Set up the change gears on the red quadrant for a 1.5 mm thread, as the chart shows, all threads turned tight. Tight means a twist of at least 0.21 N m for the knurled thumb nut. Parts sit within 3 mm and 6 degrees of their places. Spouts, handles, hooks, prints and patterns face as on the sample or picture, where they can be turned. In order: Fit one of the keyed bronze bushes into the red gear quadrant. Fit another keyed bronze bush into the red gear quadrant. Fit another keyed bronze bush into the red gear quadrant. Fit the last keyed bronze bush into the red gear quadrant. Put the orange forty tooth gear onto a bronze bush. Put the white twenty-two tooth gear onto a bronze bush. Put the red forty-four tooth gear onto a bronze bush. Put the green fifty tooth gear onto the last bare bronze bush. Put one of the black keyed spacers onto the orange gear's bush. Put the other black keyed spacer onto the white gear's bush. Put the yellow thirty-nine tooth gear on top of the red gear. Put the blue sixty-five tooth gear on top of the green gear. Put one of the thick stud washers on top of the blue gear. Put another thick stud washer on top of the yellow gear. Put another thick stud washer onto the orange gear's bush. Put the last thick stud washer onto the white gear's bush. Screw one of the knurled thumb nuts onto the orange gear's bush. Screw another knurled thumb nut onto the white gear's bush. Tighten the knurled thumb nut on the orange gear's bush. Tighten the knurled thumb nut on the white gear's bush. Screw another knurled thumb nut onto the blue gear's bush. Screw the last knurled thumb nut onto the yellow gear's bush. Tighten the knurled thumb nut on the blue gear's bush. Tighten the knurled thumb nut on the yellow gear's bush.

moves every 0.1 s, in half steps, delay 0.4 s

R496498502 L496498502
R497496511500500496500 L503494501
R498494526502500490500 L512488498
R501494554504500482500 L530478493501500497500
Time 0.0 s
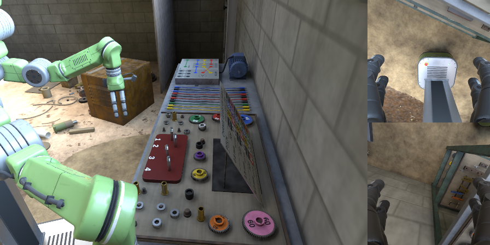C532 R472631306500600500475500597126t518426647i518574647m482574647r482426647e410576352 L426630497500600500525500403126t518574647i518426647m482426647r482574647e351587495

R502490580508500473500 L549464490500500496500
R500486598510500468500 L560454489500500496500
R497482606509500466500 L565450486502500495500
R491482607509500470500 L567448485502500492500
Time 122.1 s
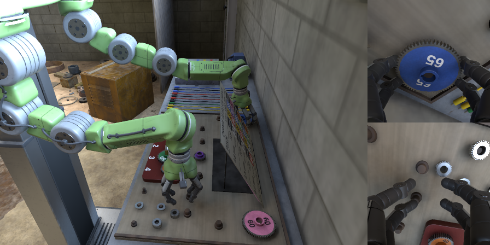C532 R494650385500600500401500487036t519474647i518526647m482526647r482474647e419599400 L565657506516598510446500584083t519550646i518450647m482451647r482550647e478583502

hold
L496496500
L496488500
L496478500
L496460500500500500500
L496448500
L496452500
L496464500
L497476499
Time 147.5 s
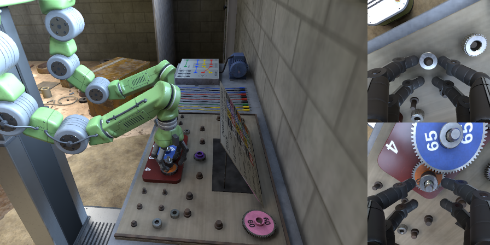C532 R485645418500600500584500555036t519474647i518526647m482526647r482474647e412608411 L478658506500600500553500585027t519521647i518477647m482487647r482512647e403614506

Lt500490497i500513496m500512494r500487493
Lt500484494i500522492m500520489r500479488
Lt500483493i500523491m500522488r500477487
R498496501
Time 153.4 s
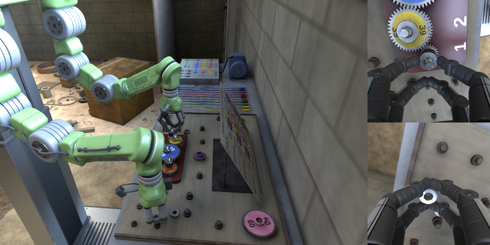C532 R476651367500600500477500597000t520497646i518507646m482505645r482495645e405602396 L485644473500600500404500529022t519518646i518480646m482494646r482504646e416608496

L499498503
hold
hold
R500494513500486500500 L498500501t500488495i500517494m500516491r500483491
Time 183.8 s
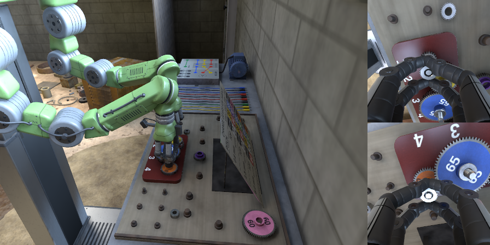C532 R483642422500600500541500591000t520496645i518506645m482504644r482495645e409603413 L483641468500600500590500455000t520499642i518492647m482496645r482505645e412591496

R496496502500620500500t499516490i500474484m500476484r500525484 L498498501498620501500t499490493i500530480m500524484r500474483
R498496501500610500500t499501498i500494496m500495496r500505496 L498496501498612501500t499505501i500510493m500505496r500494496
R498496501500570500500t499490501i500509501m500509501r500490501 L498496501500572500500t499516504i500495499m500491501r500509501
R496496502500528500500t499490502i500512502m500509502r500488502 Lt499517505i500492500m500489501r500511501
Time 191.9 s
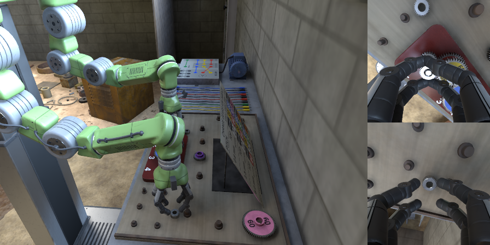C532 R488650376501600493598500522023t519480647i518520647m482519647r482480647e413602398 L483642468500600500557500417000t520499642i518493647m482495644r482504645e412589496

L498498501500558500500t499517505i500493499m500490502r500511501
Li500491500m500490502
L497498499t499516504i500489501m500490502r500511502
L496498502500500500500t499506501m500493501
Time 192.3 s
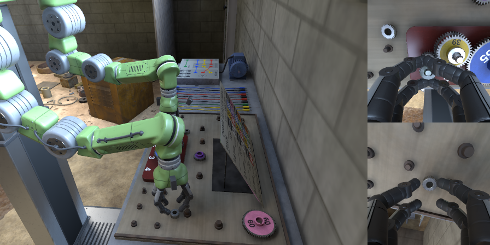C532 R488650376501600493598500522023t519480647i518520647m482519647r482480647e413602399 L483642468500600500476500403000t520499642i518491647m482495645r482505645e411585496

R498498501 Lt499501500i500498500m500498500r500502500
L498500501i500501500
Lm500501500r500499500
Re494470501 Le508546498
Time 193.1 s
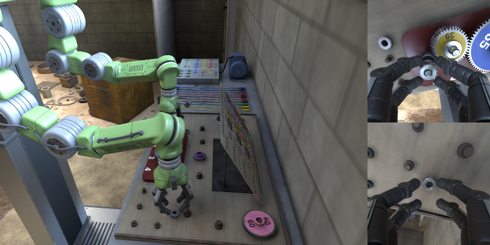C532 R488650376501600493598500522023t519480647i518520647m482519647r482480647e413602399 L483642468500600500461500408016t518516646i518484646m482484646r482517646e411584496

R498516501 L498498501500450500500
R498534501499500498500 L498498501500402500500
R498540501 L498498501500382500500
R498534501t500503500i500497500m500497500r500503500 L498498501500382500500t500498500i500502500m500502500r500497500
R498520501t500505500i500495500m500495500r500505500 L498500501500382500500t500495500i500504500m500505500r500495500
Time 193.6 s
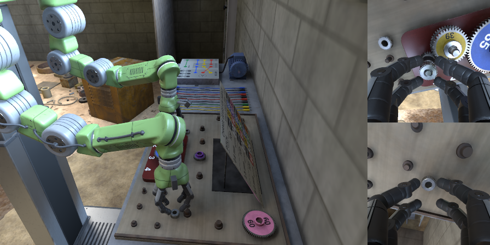C532 R488650376501600493598500522023t519480647i518520647m482519647r482480647e413600399 L483642468500600500461500408016t518516646i518484646m482484646r482516646e412590496

Rt500505500i500495500m500495500 L498500501500380500500
Rt500506500i500495500m500495500r500505500 L498498501500380500500t500495500i500504500m500505500r500495500
Rt500506500i500495500m500494500r500505500 L500500500500388500500t501500500i500504500m500505500r500495500
Rt500507499i500495500m500494500r500505500 L500500500500430500500t500501500i500504500m500505500r500495500
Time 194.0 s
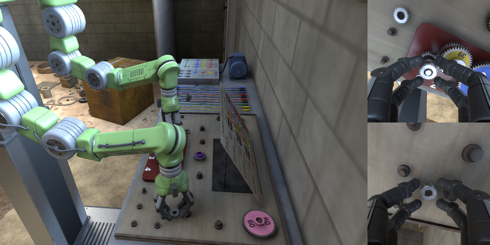C532 R488657376502600493598500522022t519481647i518519647m482519647r482481647e413603399 L483642468500600500538500407015t518516646i518484646m482484646r482516647e413594496

Rt500508499i500495500m500494500r500505500 L500500500501474502500t500501500i500499500m500505500r500495500
Rt500508499i500495500m500494500r500505500 Lt500499500i500501500m500501500r500499500
Ri500497500m500494500r500505500 Lt500487495i500515493m500515492r500484492
Rt500502499i500500499r500506499 Lt500478489i500530483m500529482r500471482
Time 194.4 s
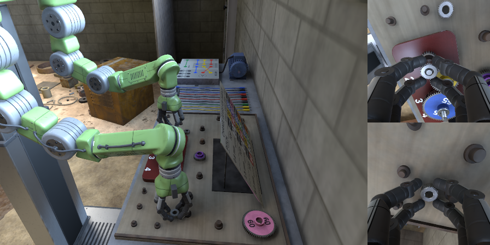C532 R488658376502600493598500522014t519483648i518514647m482513647r482487647e413603399 L483641468500600500595500469007t519512647i518489646m482490647r482510647e414599495

Rt500512494i500484492m500485492r500515492 Lt500478489i500531482m500530481r500470481
Rt500523488i500470482m500471481r500528482 Lt499484491i500526485m500524485r500475484
R498502501t500530482i500461473m500462470r500538472 L500496500t499485491i500528482m500528482r500472481
R498486501t499526484m500466474r500534475 Lt499482489i500531479m500531479r500468478
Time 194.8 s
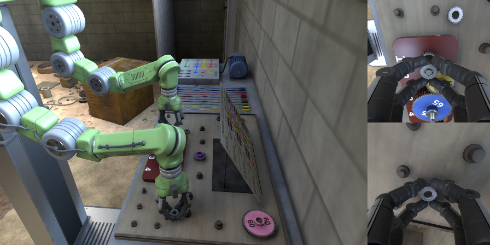C532 R488658376502600493598500522006t519488648i518510647m482507648r482491647e413603399 L483642468500600500598500480003t519510646i518491646m482493646r482507647e414599495

R498470501i500465475 Lt499480487i500535476m500534476r500466475
R498462501
R498464501 Li500535475
R498476501 L500498500499500498500t498479487
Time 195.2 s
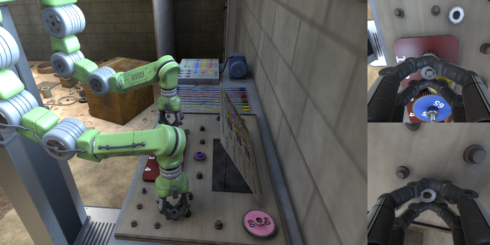C532 R488658376502600493598500522000t520495645i518505645m482502645r482495645e413603399 L483642468499600500598501480000t520503643i518494645m482497644r482503645e414599495

Lm500534475
hold
hold
hold
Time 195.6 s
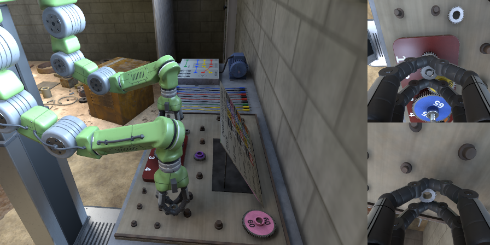C532 R488652376502600493598500522000t520495645i518505645m482502645r482495645e413601399 L483642468499600500598501480000t520503644i518494645m482497644r482503645e414599495

hold
L500498500500544500500r500466475
Re503480501 L500498500500586500500
L500498500500604500500
L500498500499606498500
L500498500499608498500
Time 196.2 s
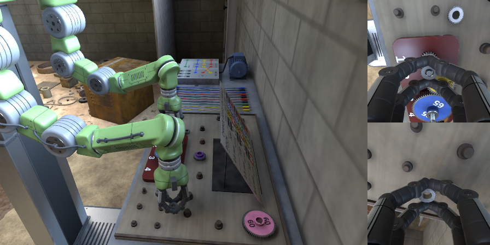C532 R488651376502600493598500522000t520495645i518505645m482502645r482496645e413601399 L483642468500600500598500480000t520503644i518494645m482497644r482503645e414599495

L499498498500608500500m500533476
L499496498500608500500t499487492i500526484m500524485r500475484
L499496498498600501500t499501499i500507495m500504496r500495496
L499498498497564499500t499512503i500492501m500489502r500511502
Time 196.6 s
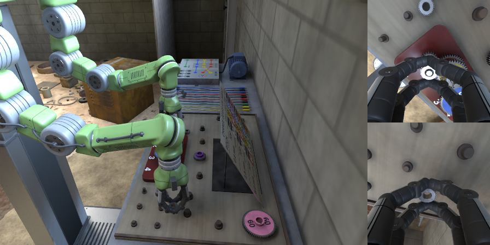C532 R488651377502600493598500522000t520495645i518505645m482502645r482496645e413600399 L483642468500600500563500422000t520503644i518494645m482497644r482503645e413596496

Lt499512503i500491501m500487502r500513502
Lt499511503i500490502m500485503r500514502
Lt499506501i500492502m500488502r500511502
Re504490500 Lt499502501i500497501m500496501r500503501
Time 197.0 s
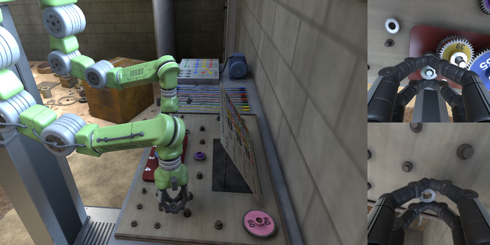C532 R488651377502600493598500522000t520495645i518505645m482502645r482495645e413600399 L483642469500600500492500400000t520504644i518493645m482497644r482503645e412592496

Li500501500m500501500r500499500
L497498504t500499500
Li500501500
L499500503
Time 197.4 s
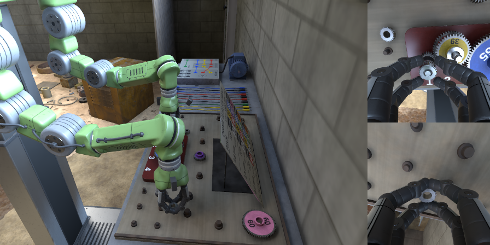C532 R488651376502600493598500522000t520495645i518505645m482502645r482495645e413600399 L483642468500600500481500402017t519516647i518483647m482483647r482517647e412592496

hold
hold
hold
L498498501502454499500
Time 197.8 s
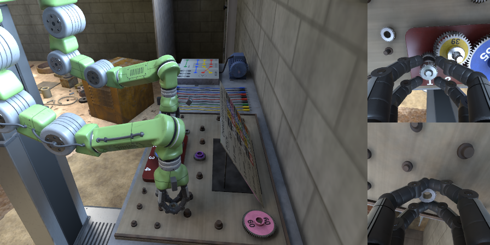C532 R488651376502600493598500522000t520495645i518505645m482502645r482495645e413599399 L483642468500600499481499402016t518516647i518484647m482483647r482517647e412592496

L499498503502408499500
L499498503500388500500
L496498502500388500500
L498498501500388500500
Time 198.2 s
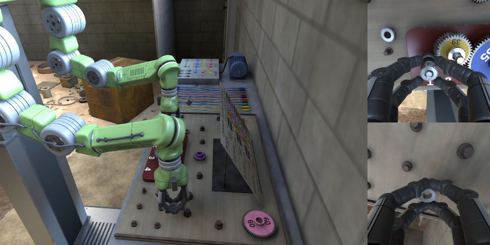C532 R488651376502600493598500522000t520495645i518505645m482502645r482495645e413599399 L484642469500600500485500401016t518516647i518484647m482483647r482516647e412592496

L498500501500388500500
L498500501500388500500
L498498501500386500500
L498498501500388500500
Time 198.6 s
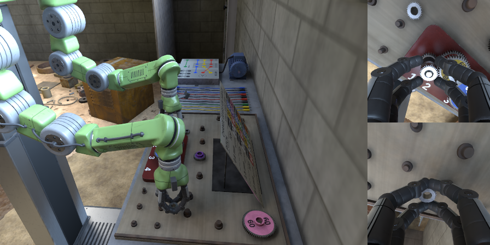C532 R488651376502600493598500522000t520495645i518505645m482502645r482495645e413599399 L484642469500600500561500421016t518516647i518484647m482484647r482516647e413595496

L498498501500388500500
L498500501500386500500e506510499
L498500501500386500500e502500499
L496498502500388500500
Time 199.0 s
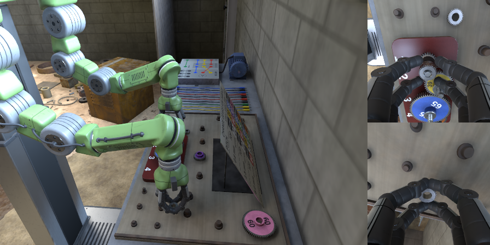C532 R488651376502600493598500522000t520495645i518505645m482502645r482495645e413599399 L484642469500600500600500493016t518516647i518484647m482484647r482516647e414600495

L496498502500388500500
L498500501500386500500
L500500500500386500500
L498498501500388500500
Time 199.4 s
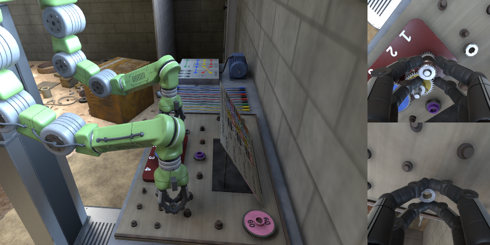C532 R488651376502600493598500522000t520495645i518505645m482502645r482495645e413599399 L484642469500600500572500569016t518516647i518484647m482484647r482516647e415602495

L498498501500388500500
L498498501500388500500
L498498501500388500500t500497500i500503500m500503500r500497500
L496498502500388500500t500495500i500505500m500505500r500495500
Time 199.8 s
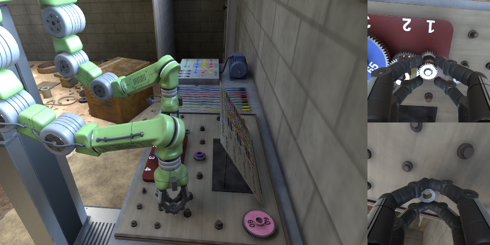C532 R488651376502600493598500522000t520495645i518505645m482502645r482495645e413599399 L484642469500600500496500600016t518516647i518484647m482484647r482516647e416605495

L496500502500386500500t500497500i500503500m500502500r500498500
L498500501500386500500t500493497i500511496m500510496r500490496
L498498501500404500500t500487493i500519490m500519490r500481490
L498500501499482498500m500518491r500482491
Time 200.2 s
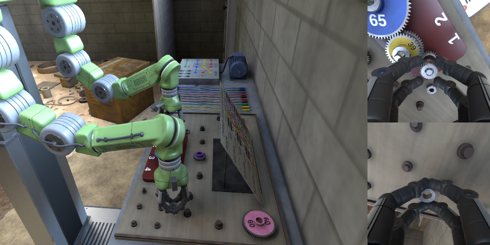C532 R488651376502600493598500522000t520495645i518505645m482502645r482495645e413599399 L484642469500600500424500565014t518515647i518485647m482485647r482515647e417607494

L501500502499568498500t500489494i500516491m500514493r500485492
L501498502500610500500t500489496i500516493m500514494r500485493
L498498501500618500500t499485493i500522488m500519490r500479489
L496498502500618500500t499480488i500530480m500526483r500471481
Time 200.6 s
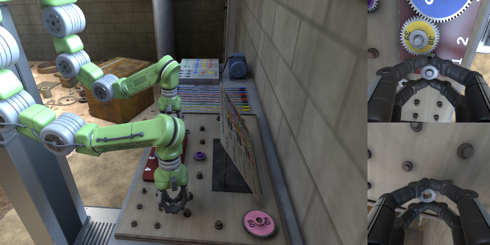C532 R488651376502600493598500522000t520495645i518505645m482502645r482495645e413599399 L484642469499600500400499501001t518510645i518492645m482493644r482507644e417607494

L499498503500618500500t499481488i500532478m500527481r500467478
L499498503500618500500t499485491i500530481m500524484r500469481
L497498504499620498500t498485490i500534477m500527481r500466477
L497498506500620500500t498510506i500499502m500493505r500503503
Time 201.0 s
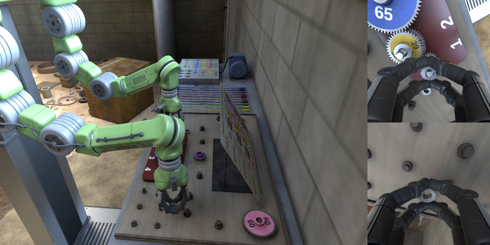C532 R488651376502600493598500522000t520495645i518505645m482502645r482496645e413599399 L484642468500600500428500569000t520502642i518495644m482498642r482507644e416605495

L498500508500618500500t498507506i500498501m500496505r500500502
L499504507500618500500r500499502
L499508507500618500500t499505505r500495500
L501508506502620499500t499500500i500521491m500512493r500482491
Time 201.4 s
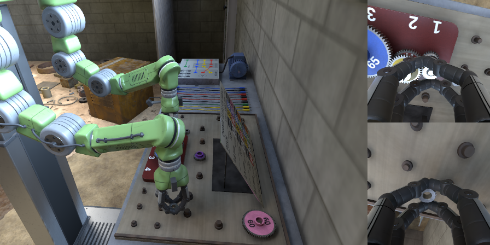C532 R488651376502600493598500522000t520495645i518505645m482502645r482496645e413599399 L484642468500600500507500600000t520498640i518492645m482500642r482507644e414601495

L501508506502612499500t499490494i500537480m500527483r500467480
L497508504500570500500t498484489i500545470m500535473r500459470
L497506504500526500500m500534475
Lm500532476
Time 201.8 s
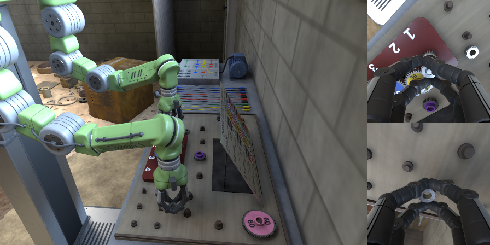C532 R488651376502600493598500522000t520495645i518505645m482502645r482495645e413599399 L483641468500600500581500559000t520496642i518486648m482497646r482510648e414597495

Lt499486491
L498500501500500500500
hold
L499500503
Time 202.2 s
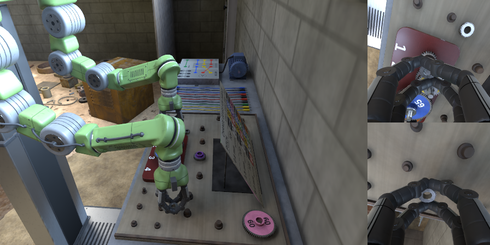C532 R488651376502600493598500522000t520495645i518505645m482502645r482495645e413599399 L484641468500600500598500520000t520495640i518488647m482500643r482509647e413594496

hold
L498498501
hold
Rt499523485m500467474 L498500501t499486490r500460471
Rt499522485i500466475r500533475 Lt499487490i500541471m500531476r500461471
Rt499521485i500467475m500468474r500532475 Lt499487489m500530476
R498490501500490500500r500533475 L499502503500498500500t499492492i500535477m500524481r500467476
R498476501500474500500t498522486i500466476m500468475r500533476 L497504504500494500500t499510500i500513491m500502494r500489490
R498462508500450500500 L498506505t499527505i500488500m500477502r500514499
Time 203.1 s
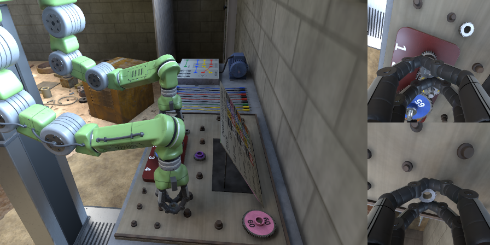C532 R488651376502600493598500522000t520495645i518505645m482502645r482495645e413599399 L484641468500600500598500520000t520495641i518489647m482500644r482509647e413594496

R497452520500424500500m500467475 Lt499530506i500479502m500470504r500522501
R495456532498410501500t499499502i500500502m500503502r500500502 Lt499530507i500479503m500469506
R492468540498406501500 Lt500511502i500490501m500483504r500509502
R492478545501404502500t499501502i500499502r500501502 L498490501t500500501i500503500m500498501r500498501
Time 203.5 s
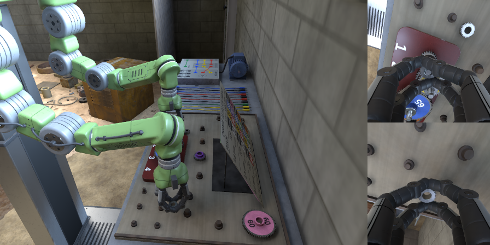C532 R488649376503600493595500531000t520495644i518505644m482502644r482495644e412598399 L483641468500600500598500522000t519498639i518491646m482500642r482509646e413595496

R492484545501402502500t499504498i500493497m500495498r500505498 L497476499t500492500m500505500r500497500
R493488542500402500500t499514492i500478487m500479488r500520488 L498466501500490500500t500492501i500506500m500508500r500496500
R492492540500404500500t498524484i500465475m500467476r500532477 L499464503500472500500t500498500i500504499m500503500r500496499
R492494540500404500500t498527483i500462472m500463472r500536473 L508468511500450500500t500498500m500503500r500496499
